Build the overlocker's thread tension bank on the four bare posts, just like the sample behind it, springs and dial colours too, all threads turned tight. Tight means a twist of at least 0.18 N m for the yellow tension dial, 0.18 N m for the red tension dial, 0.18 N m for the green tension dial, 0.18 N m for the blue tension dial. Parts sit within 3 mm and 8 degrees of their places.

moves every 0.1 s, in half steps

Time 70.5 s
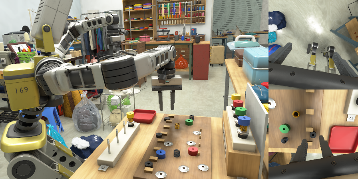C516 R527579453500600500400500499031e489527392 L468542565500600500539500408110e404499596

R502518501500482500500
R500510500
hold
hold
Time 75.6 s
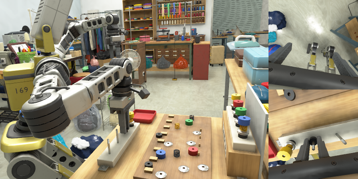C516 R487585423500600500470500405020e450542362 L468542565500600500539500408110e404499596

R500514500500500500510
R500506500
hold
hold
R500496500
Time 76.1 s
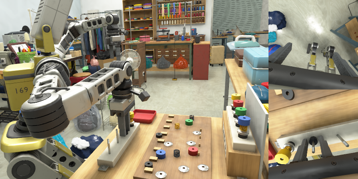C516 R487586423500600500470500405030e450542362 L468542565500600500539500408110e404499596

R500478500
R503458500
R513434500500498500500
R530422502500496500507
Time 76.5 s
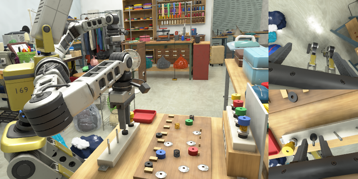C516 R488577423500600500471500404030e452541363 L468542565500600500539500408110e404499596

R564444502500494500500
R595474502500492500500
R609494501500488500500
R611500502500486500500
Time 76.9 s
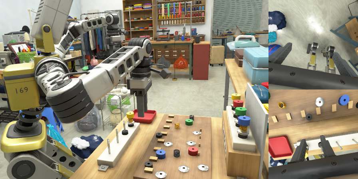C516 R506569423500600500477500403037e464536368 L468542565500600500539500408110e404499596

R611504502498486499500e556470539
R611506502498484499500
R612508501500484497500
R609518501500486497500
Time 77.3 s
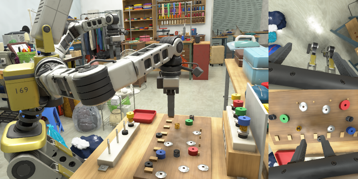C516 R527570423499600500486500401037e477530377 L468542565500600500539500408110e404499596

R602532500498488499500
R588542501498490499500
R558546499500494497500
R528542498500496497500
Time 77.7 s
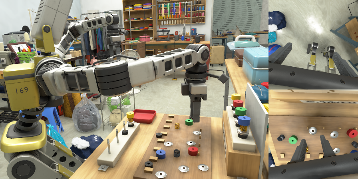C516 R548578424500600500495500400037e486529387 L468542565500600500539500408110e404499596

R510530498
R503516500
hold
hold
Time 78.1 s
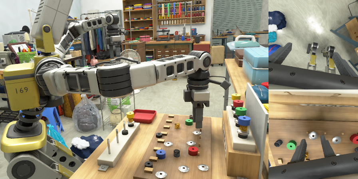C516 R549582424500600500496500400037e487531387 L468542565500600500539500408110e404499596

hold
R500516500
R500532500
R498536499
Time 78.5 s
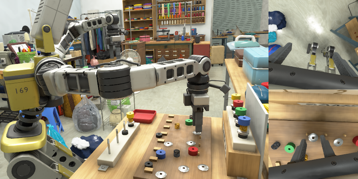C516 R549586424500600500496500400037e487532387 L468542565500600500539500408110e404499596

R500528500
R500516500
R500508500
R500504500
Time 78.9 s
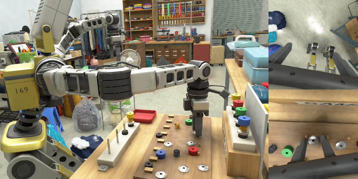C516 R549590424500600500496500400037e487533387 L468542565500600500539500408110e404499596

hold
hold
R500500500500500500463
hold
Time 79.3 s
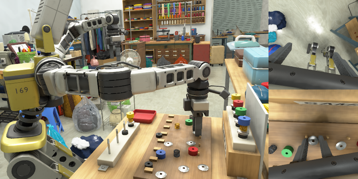C516 R549590424500600500496500400026e487533387 L468542565500600500539500408110e404499596

hold
hold
R500496500
R500480500
R497458500
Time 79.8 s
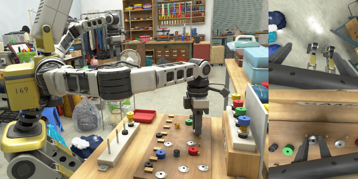C516 R549587424500600500496500400026e486533387 L468542565500600500539500408110e404499596

R482434500500502500500
R462418499500506500500
R436430498500510500500
R412454499500512503500
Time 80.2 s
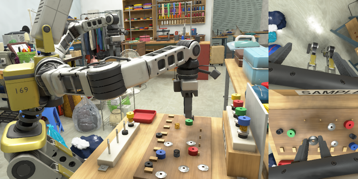C516 R541573423501600500491500400026e482530382 L468542565500600500539500408110e404499596

R399478499500514503500
R392494498500514503500
R391502499502514501500
R391502499502514501500
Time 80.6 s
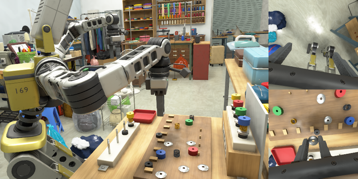C516 R518570423501600500481500402026e470533372 L468542565500600500539500408110e404499596

R391502499500514503500
R392502498500512503500
R402504498500510503500
R416506500500508503500
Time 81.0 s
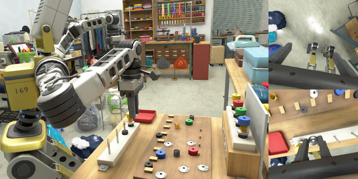C516 R493571423501600500472500404026e458538365 L468542565500600500539500408110e404499596

R442510501
R466514500e480516493
R484514500
R494510500500500500500
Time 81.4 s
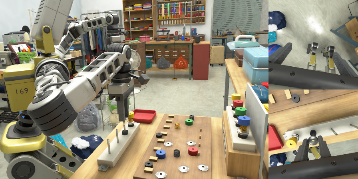C516 R487573423500600500471500404026e453541363 L468542565500600500539500408110e404500596

hold
hold
hold
R500506500
R500510500
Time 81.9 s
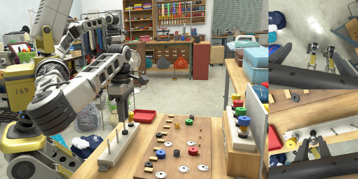C516 R487574423500600500471500404026e453541363 L468542565500600500539500408110e404500596

R500514500
R500514500
R500514500
R500514500
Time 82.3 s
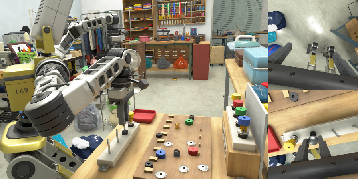C516 R487577423500600500470500404026e452542362 L468542565500600500539500408110e404500596

R500512500
R500508500
R500504500
hold
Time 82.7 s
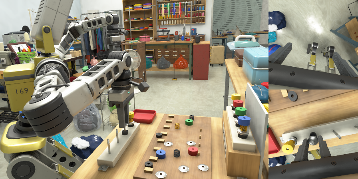C516 R487579423500600500471500404026e451542362 L468542565500600500539500408110e404500596

hold
R500508500
R500516500
R500520500
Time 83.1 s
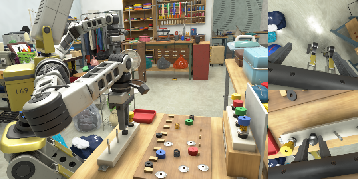C516 R487581423500600500471500404026e451542362 L468542565500600500539500408110e404500596

R500520500
R500516500
R500510500500500500510
hold
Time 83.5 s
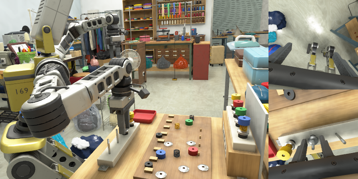C516 R487584423500600500471500404036e450542362 L468542565500600500539500408110e404500596

hold
hold
R500496500
R500482500
R503464500
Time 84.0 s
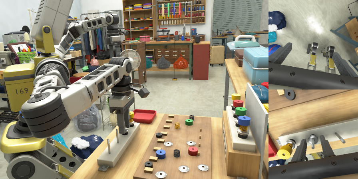C516 R487583423500600500471500404036e450542362 L468542565500600500539500408110e404500596

R514442496
R531432492
R560450482
R584478474
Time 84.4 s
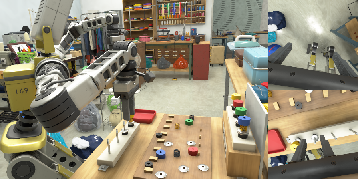C516 R494570421500600500471500404036e456539364 L468542565500600500539500408110e404500596

R595494471
R598500470
R598504470e539480519
R598506470e537478524
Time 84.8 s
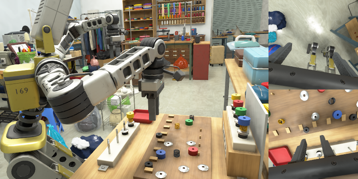C516 R512569415499600500470500404036e464536368 L468542565500600500539500408110e404499596

R598512470e541478526
R597520469e541484529
R584534474e533490526
R568546479
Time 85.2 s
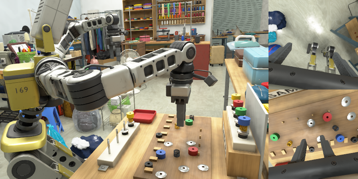C516 R533573409499600500470500404036e473532374 L468543565500600500540500408110e404499596

R540544487
R518536494
R506524500
R501514498
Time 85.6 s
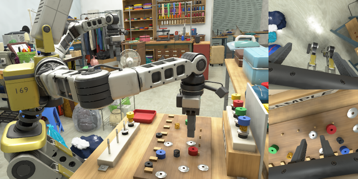C516 R540581407500600500471500404036e475533376 L468542565500600500539500408110e404499596

hold
R500502500
hold
hold
R500516500
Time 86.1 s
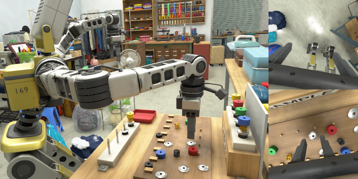C516 R540582407500600500471500404036e475533375 L468542565500600500539500408110e404499596

R500530500
R500534500
R500528500
R500518500
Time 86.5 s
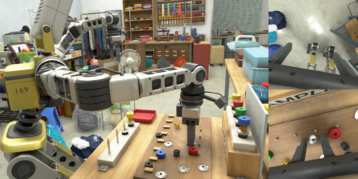C516 R540588407500600500471500404036e475534375 L468542565500600500539500408110e404499596

R500510500
hold
hold
R500500500500500500464
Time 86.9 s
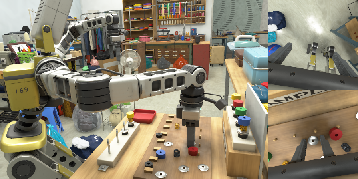C516 R540590407500600500471500404036e475535375 L468542565500600500539500408110e404499596

hold
hold
hold
R500496500
R498478499
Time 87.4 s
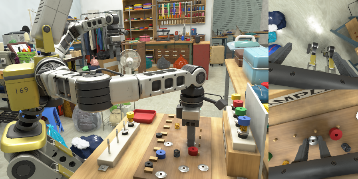C516 R540590407500600500470500404025e475535375 L468542565500600500539500408110e404499596

R496454502
R479428506
R457416514
R429432522
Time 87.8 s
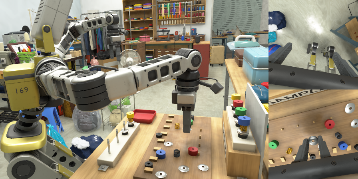C516 R535576408500600500471500404025e473533374 L468542565500600500539500408110e404499596

R406460528
R395484532
R391496533
R391502533
